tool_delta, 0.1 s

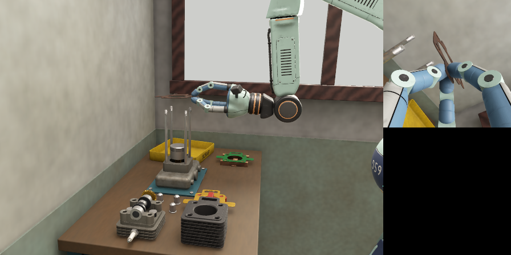R 15 162 978, -98 -6 18, 19 -49 85, 0, tips 0 -7 146, 8 4 147, -6 3 146. Base. Camera 411, 0 25 97, 100 -1 0

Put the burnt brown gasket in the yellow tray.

R477534514500499500501t500511493i484490489m515492490 B500500500
